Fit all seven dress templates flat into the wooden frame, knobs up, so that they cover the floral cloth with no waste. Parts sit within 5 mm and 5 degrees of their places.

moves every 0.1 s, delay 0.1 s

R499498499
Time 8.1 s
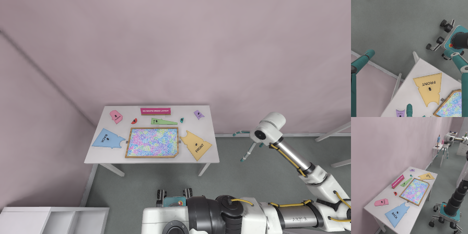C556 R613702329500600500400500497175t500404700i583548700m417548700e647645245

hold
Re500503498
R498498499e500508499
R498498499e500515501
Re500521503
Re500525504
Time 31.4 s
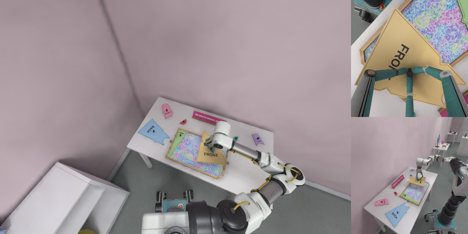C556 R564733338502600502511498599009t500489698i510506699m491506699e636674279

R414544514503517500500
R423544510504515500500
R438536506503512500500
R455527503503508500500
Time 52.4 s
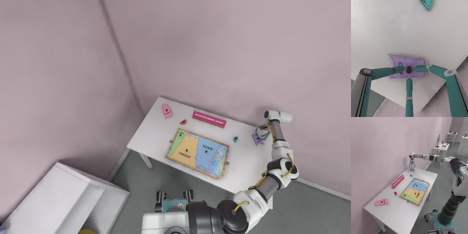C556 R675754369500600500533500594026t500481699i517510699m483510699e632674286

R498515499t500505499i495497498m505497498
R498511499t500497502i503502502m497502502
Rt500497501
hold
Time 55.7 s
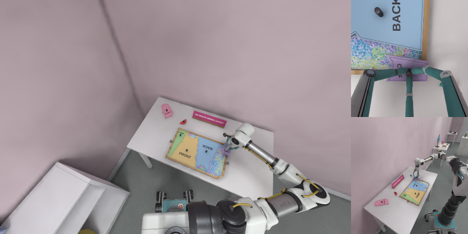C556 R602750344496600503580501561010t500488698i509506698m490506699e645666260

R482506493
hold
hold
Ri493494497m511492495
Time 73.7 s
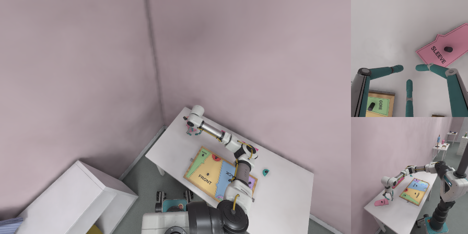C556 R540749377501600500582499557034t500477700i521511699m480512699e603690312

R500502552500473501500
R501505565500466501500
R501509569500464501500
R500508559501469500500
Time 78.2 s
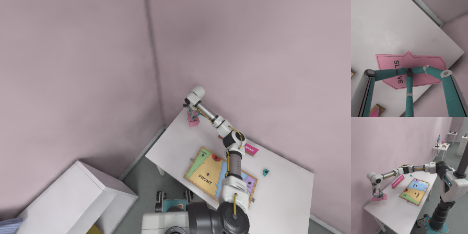C556 R541734406501600501542499591010t500489698i511506699m491505698e585675326

hold
hold
hold
B494497494
B483492484
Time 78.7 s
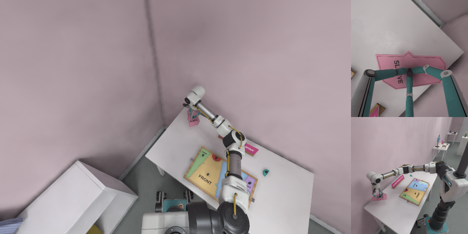C556 R541734406501600500542499591010t500489698i511506699m491505698e585675326

B470486472
B460480461
B451476452
B443474445
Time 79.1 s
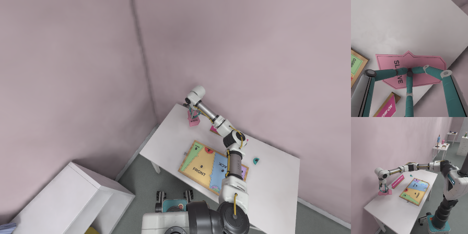C556 R543734405501600500542499591010t500489698i511506699m491505698e585675329

B439473441
B438473440
B440474442
B445476447
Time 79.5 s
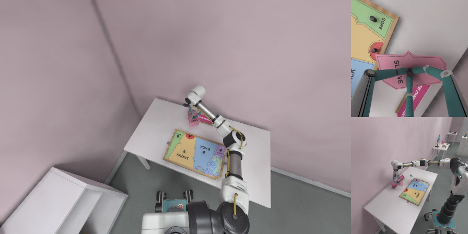C556 R541734406500600500542499591010t500489698i511506699m491505698e581675330

B453479454
B462483463
B473488473
B486493485
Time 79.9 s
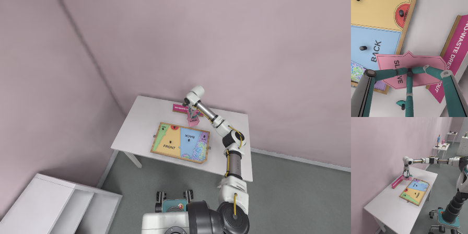C556 R539734406500600501542499591010t500489698i511506699m491505698e581675329

hold
hold
hold
hold
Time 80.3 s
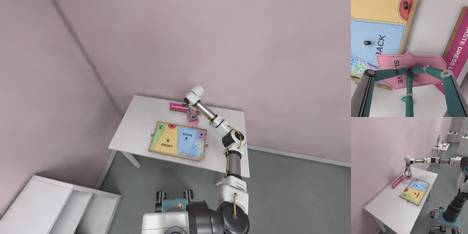C556 R539734406501600500542499591010t500489698i511506698m491505698e584675326

hold
hold
Rt500510496i486489493
hold
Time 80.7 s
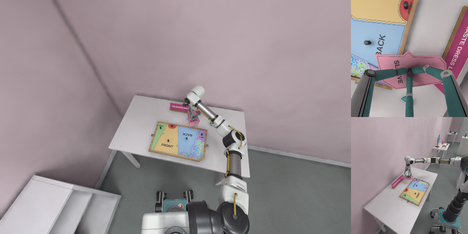C556 R541734406501600500542499591010t500489698i511506698m491505698e585675326

hold
hold
R500498493500501500500
R501498486500503500500
R502498473500506500500
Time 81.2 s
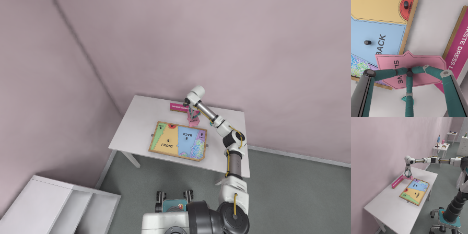C556 R541734405501600500542499591010t500488698i511505698m491505698e585675326

R504498460500509500500
R506499444501512500500e546505477
R508501430501515500500e556505468
R509507420501517501500e560506462
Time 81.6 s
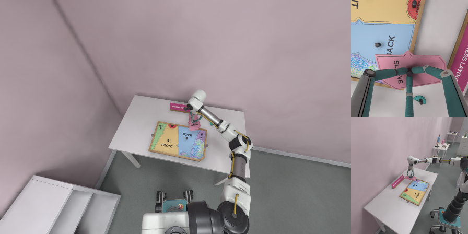C556 R542734393501600501550499586010t500488698i511505698m491505698e594678321

R510516413501518502500e558513455
R510527412502519503500e556518449
R510536413503519504500e553520444
R509539421503517504500e547518445
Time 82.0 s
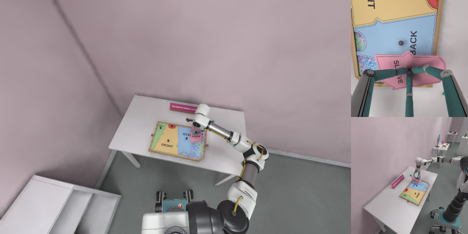C556 R545739369499600504566497575010t500488698i511505698m491505698e612681309

R508537432503514504500
R505529450502510504500
R503520465502507503500
R501511480
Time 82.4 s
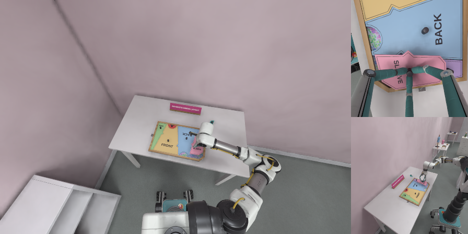C556 R547750350496600508576498565010t500488698i511505698m491505698e624686294

R500505490500502501500
hold
hold
hold
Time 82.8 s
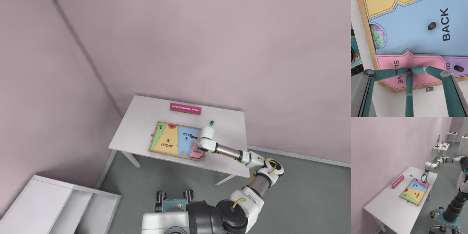C556 R547753346495600509578499563010t500488698i511505698m491505698e627687290

R499498499
R499499499
R499501499
R499504499
R499507499
R499507499
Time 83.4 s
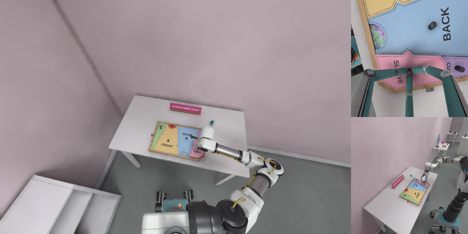C556 R547754346495600508578499563010t500488698i511505698m491505698e627687290

R500505498
R501503496
R502501495
R502500494
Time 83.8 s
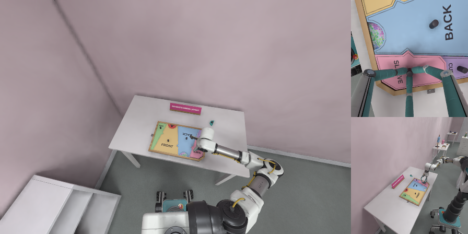C556 R548756346495600508578499563010t500488698i511505698m491505698e627688289

R501500496499500498500
R499501498497500496500
R498503500495500495500
R497503501495500494500t501510497i484490493m511492495
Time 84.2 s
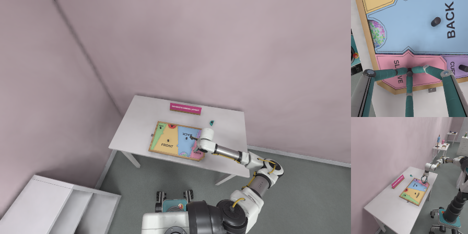C556 R548756345497600507578498563010t500489698i511506698m492505698e627688289

hold
R498501500498500497500
hold
hold
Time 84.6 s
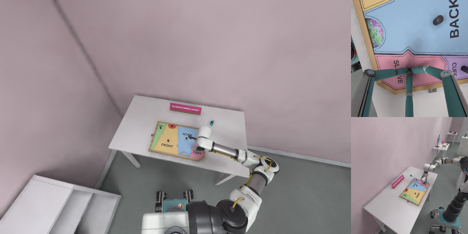C556 R548757345501600503578497563010t500488698i511506698m491504698e624690293

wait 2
Rt500505499i492495497m506497498
Rt500499500i500500501m500500501
Ri501500500m499500500
Rt500499500i501501500m499501500
Rt500498500i501501499m498501499
Rt500497500i502501500m498501500
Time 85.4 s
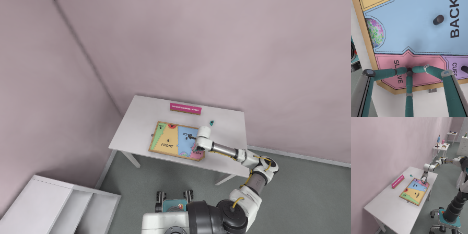C556 R548757345501600503578497563014t500486699i513507699m490506698e623690293

Rt500492500i506504500m492505500
Rm492505501
Rt500495500i504503500
Rt500498501m497502501
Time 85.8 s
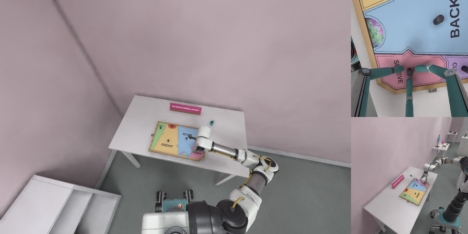C556 R548757345501600503578497563030t500478699i519511699m482510699e623690293

R499497499
R499495499i501501501
R499490500
R500484501500499500500
R504478507500494500500
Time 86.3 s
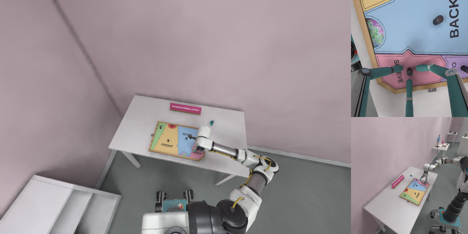C556 R548757345501600503578497563034t500477700i521512700m480511699e623689293

R509473516499488500500
R518473530499477499500
R526476546499467499500
R534482560499456499500
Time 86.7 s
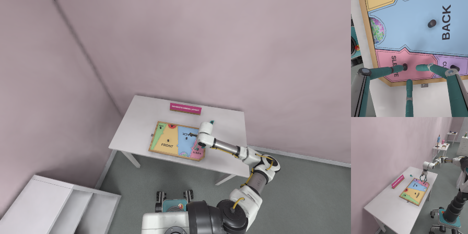C556 R550750349501600502571498570034t500477700i521512700m480511699e624686295

R541488572499448499500e493481517
R546493579499442499500
R549496583499439499500
R550499584499438499500
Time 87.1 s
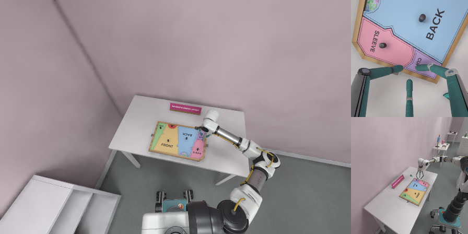C556 R562746369501600501529499596034t500477700i521512700m480511699e622680300

R549504583500438499500
R545509577500442500500
R540514567500449499500
R532515552501459499500
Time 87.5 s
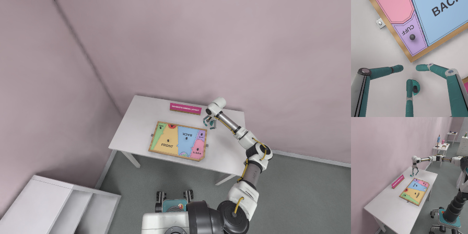C556 R577747394500600500466500594034t500477700i521512700m480511699e612677309

R523513537501470499500
R514509523501480499500
R507505511
hold
